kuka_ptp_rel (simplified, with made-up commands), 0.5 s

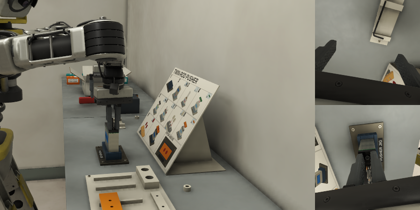R joints 104 37 -108 121 -85 76 -15, 355 -109 116, 0 0 -100, -99 -11 0, 13. L joints 105 63 -105 118 -85 85 -36, 383 256 142, 0 0 -100, 100 0 0, 110. Torso joints 434. Base. Camera 193 -1206 436, 26 94 -22, 97 -26 3

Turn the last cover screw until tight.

R: PTP_REL {A1 -0.22, A2 0.14, A3 0.39, A4 0.08, A5 -0.03, A6 0.30, A7 -13.50}
R: GRIP(0.0)
L: PTP_REL {A1 0.07, A2 0.00, A3 0.05, A4 0.01, A5 0.08, A6 0.09, A7 0.00}
